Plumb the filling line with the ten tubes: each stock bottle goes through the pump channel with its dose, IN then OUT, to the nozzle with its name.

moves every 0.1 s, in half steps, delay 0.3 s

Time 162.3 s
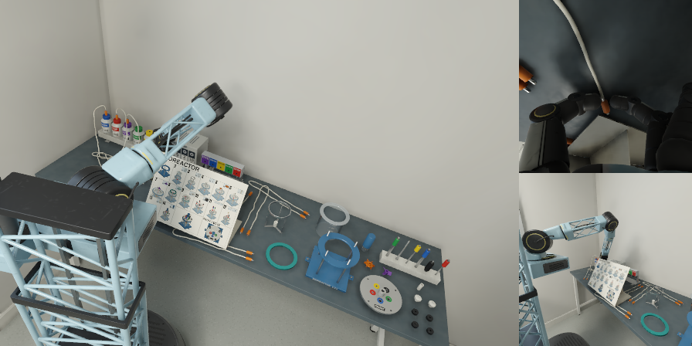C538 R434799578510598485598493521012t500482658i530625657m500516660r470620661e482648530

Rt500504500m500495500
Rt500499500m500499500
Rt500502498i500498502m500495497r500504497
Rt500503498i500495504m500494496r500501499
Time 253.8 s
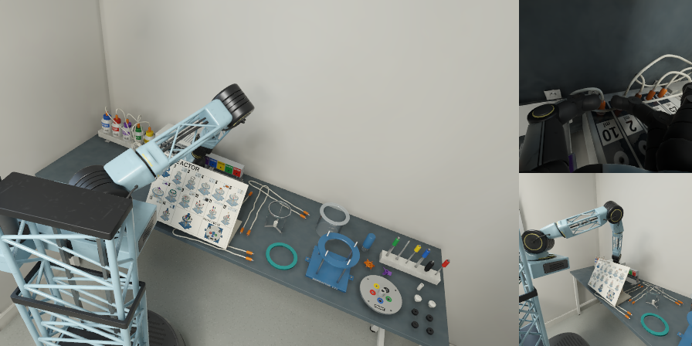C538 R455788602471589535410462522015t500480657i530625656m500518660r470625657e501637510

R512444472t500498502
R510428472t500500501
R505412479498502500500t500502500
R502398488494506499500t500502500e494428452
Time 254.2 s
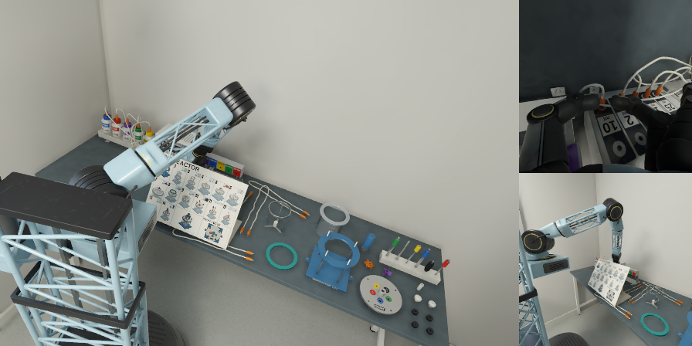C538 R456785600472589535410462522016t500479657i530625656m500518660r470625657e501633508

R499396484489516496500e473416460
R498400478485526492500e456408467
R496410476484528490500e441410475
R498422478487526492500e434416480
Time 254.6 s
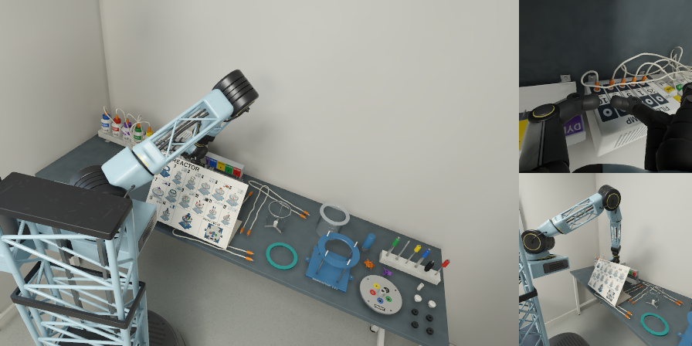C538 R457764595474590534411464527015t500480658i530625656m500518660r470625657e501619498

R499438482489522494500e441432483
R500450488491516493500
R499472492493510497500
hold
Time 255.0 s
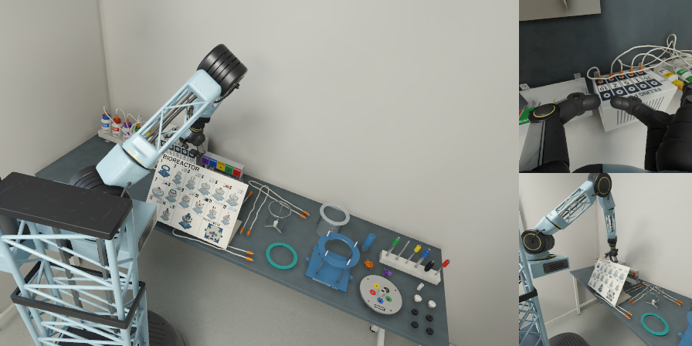C538 R457746589486594530416472547015t500480658i530625656m500518660r470625657e489600492

R500500500500500500500
R500500500
hold
hold
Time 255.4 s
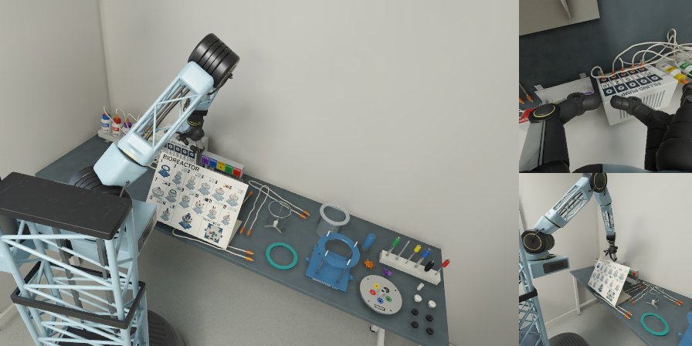C538 R457741588489596527419476554015t500480658i530625656m500518660r470625657e483593490

R500500502500498498500
R501500504502496498500
R499498504503492495500
R499500504503490495500
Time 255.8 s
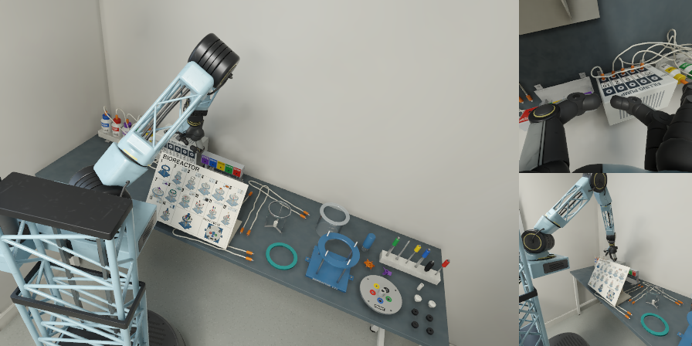C538 R457741588490596527419476553015t500480658i530625656m500518660r470625657e483593490

R499500508505488493500
R498500511507484491500
R496498511507480491500
R496498513506478489500
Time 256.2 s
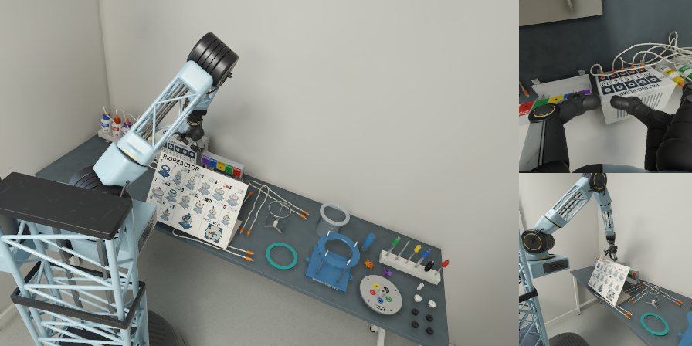C538 R457741589491595529415477548015t500480658i530625656m500518660r470625657e482592491

R496498515508476487500e491498506
R493496517510474486500
R489496518510470486500
R489494518512468484500
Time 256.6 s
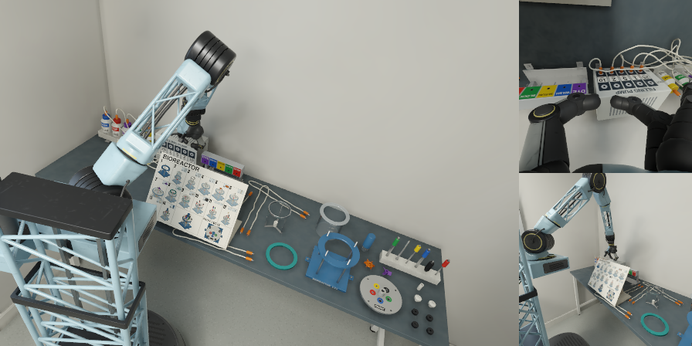C538 R457741592494594532407483533015t500480658i530625656m500518660r470625657e480592492

R485494519512466484500
R481492519512462484500
R479494522513460482500e485496508
R477494522513458482500e482494511
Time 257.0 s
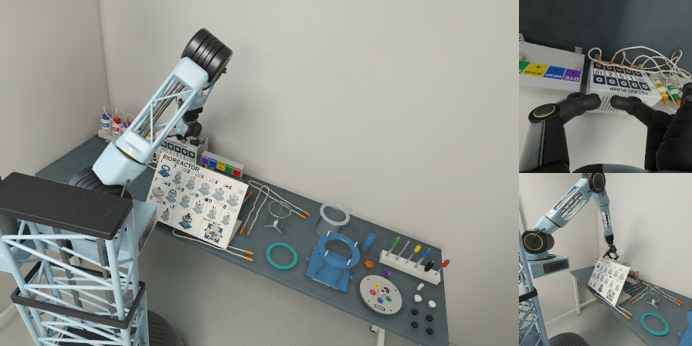C538 R455740596496592538401492510015t500480658i530625656m500518660r470625657e477591494

R471492519513456482500e477492510
R466490518513454480500e475492510
R464492516513452480500
R470494513513450480500
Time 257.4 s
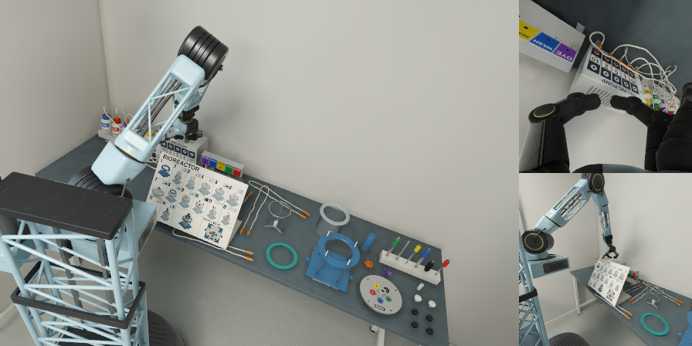C538 R450738601495589545402505479015t500480658i530625656m500518660r470625657e474591496

R513504504513452482500e492496501
R581514489512464488500e514502488
R637524472511476492500e533504478
R660522460513478492500e540506473
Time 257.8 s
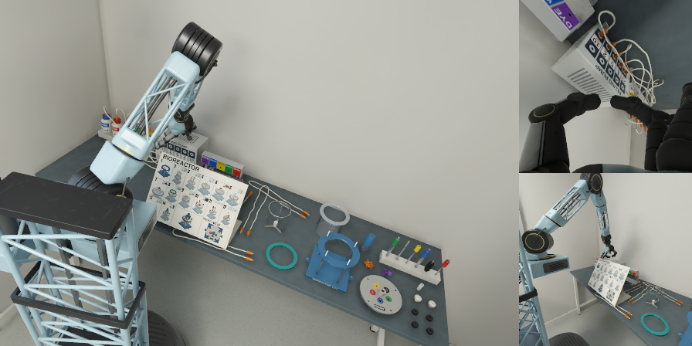C538 R443737604492586550416521450015t500480658i530625656m500518660r470625657e470589497

R637514457514464486500e533502476
R571494478517446479500e512498486
R502478502518432471500e490494500
R471474509517424467500e479490506
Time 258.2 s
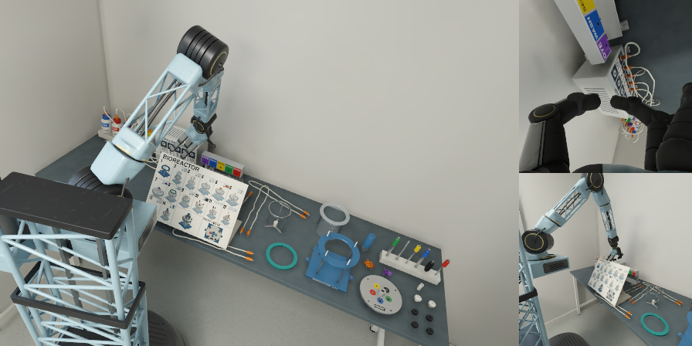C538 R470741598487582555433534434015t500480658i530625656m500518660r470625657e474590494

R466472503517422467500e477490506
R469478495517422469500e479490506
R468480489518422471500e479492506
R471482482516424471500e479492506
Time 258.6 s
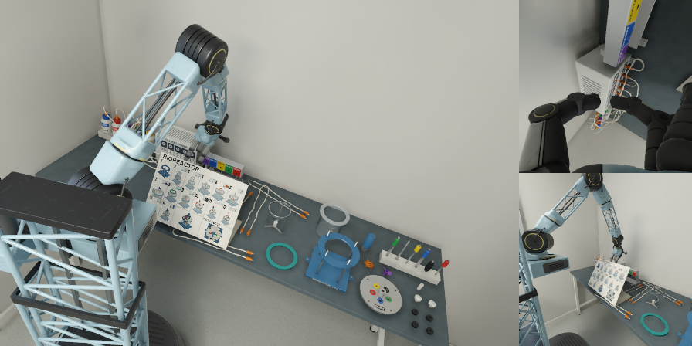C538 R470737597475580555483552417015t500480658i530625656m500518660r470625657e474589493

R473484474514424473500e476490504
R478486467512424474500e478490504
R484490462510424476500e479492506
R489490459509426478500e479494506
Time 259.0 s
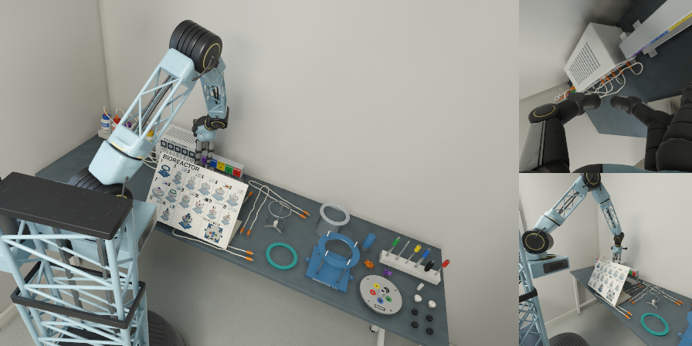C538 R464733595465580548535559428015t500480658i530625656m500518660r470625657e469586494

R495490456507428481500e479494506
R501490453505430481500e481492505
R506490452503432483500e480492503
R510490452502434486500e480494503
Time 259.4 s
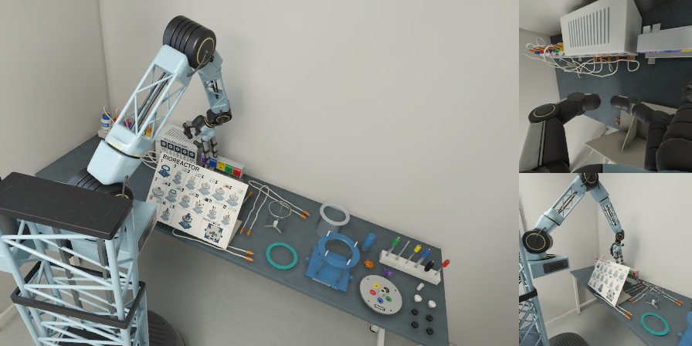C538 R460730585457585530581552471015t500480658i530625656m500518660r470625657e465584494

R514490451500436486500e480494503
R518488450498438488500e482494503
R523486452496442488500e482494503
R527484455496446490500e482494503
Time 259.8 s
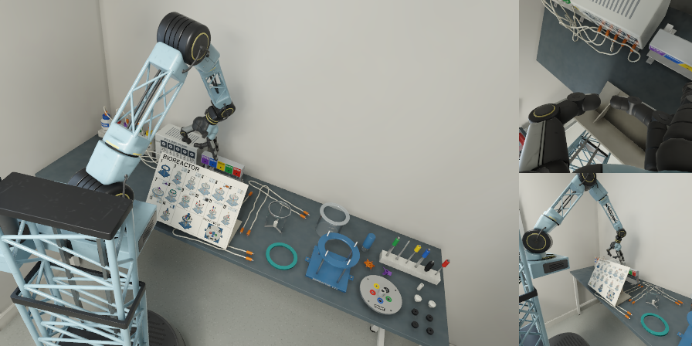C538 R462728576457589514590542511015t500480658i530625656m500518660r470625657e461582494

R527482457495448493500e484494503
R528484459493452493500e484496503
R528484461493456493500e486496502
R529482465493460495500e486496502
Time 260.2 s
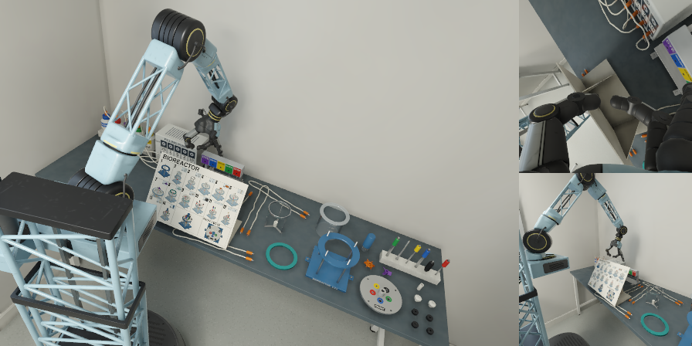C538 R467725564464593493578535552015t500480658i530625656m500518660r470625657e457581494

R527480467491462495500
R526482471491466495500
R524482476491470497500
R523484478491474497500
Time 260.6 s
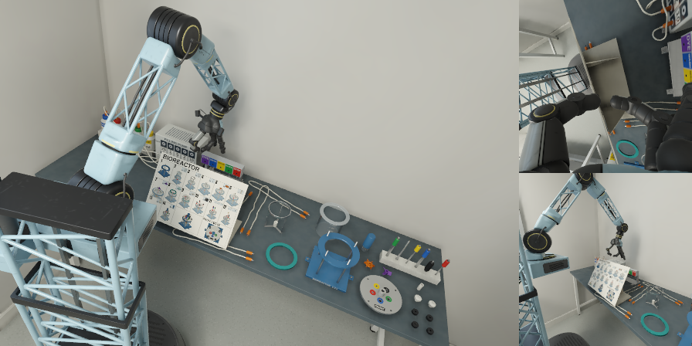C538 R474721555472594478559535573015t500480658i530625656m500518660r470625657e454579494

R521486480493478497500e488498504
R517486483494482499500e486498502
R514488486496484499500
R511492490496488499500
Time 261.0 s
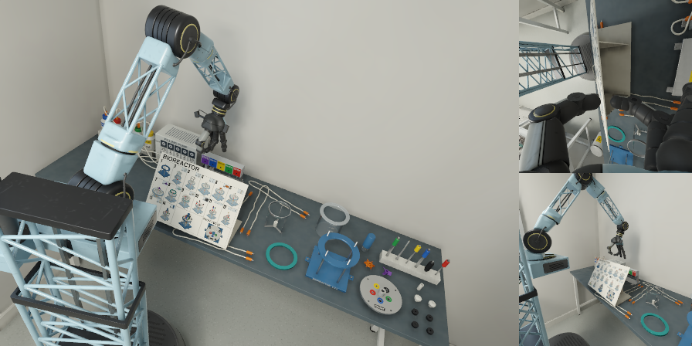C538 R479718549480593468543538582015t500480658i530625656m500518660r470625657e453579494

R509494492496492499500
hold
R502498500
hold
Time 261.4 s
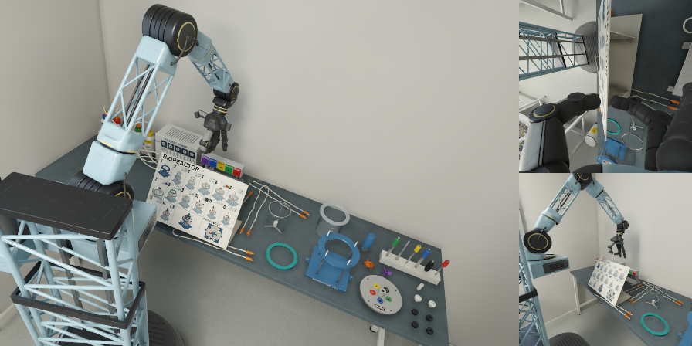C538 R482715546484592463534540585015t500480658i530625656m500518660r470625657e451578494

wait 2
Rt500498502i500499501m500502502r500499501
Rt500485513i500491507m500515512r500492507
Rt500459522i500480515m500542521r500480515
Rt500437517i500471519m500556517r500472518
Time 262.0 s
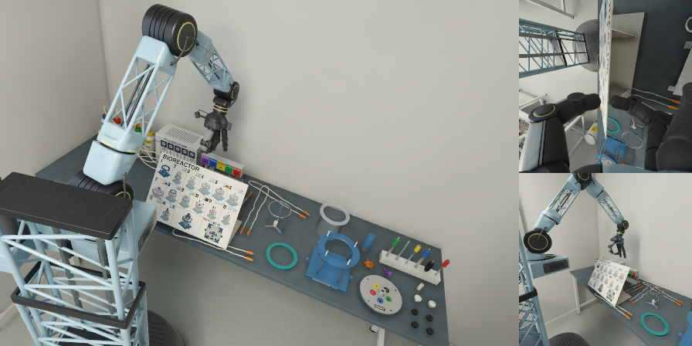C538 R482715546485591462534541585015t500480658i530625656m500518660r470625657e451578494

Rt500441506i500474515m500552507r500473515
Rt500463498
Rt500481496m500518497
Ri500497501m500509498
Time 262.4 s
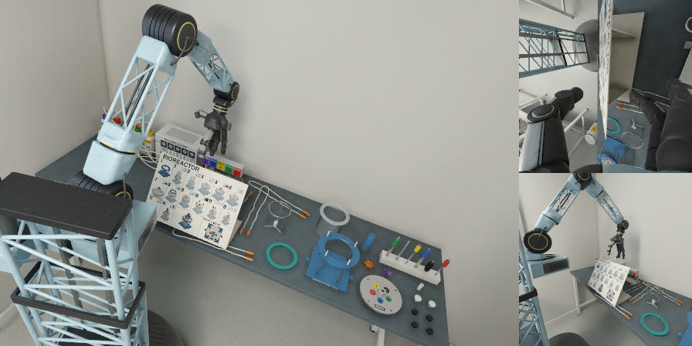C538 R482715546485591462534541585083t500448679i530608669m500554680r470608670e451578494

hold
R500506498t500502499i500496500m500498499r500496500
R499516494t500506499i500493500m500493499r500493500
R499528492500498500500t500509499i500491500m500490499r500490500
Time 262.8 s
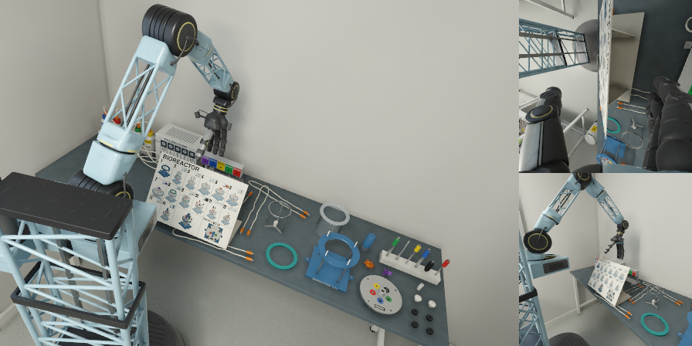C538 R482715546485591462534541585152t500408677i530591678m500589679r470591678e451578494

R498536490t500510499i500490500m500490500r500490500
R496540487t500509500i500490500m500490500r500490500
R495544483t500508500i500489500m500489500r500490500
R493544479t500507500i500489500m500489500r500489500
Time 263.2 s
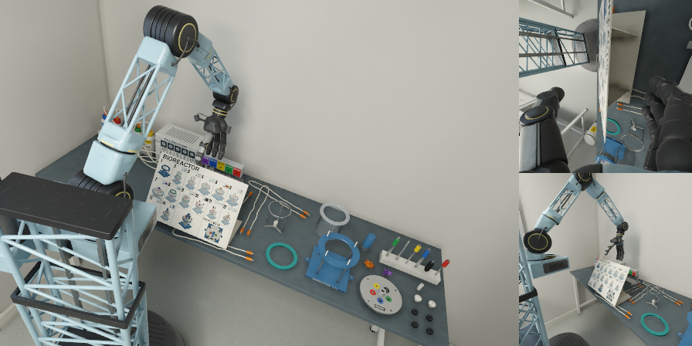C538 R482719545485591462533541585142t500416676i530582678m500580678r470582678e452579495

R492542477t500506500i500489500m500489500r500489500
R492540477t500507499i500489500m500489500r500488500
R492540477t500507499i500488500m500488500r500489500
R492540477t500508500i500488500m500488500r500488500
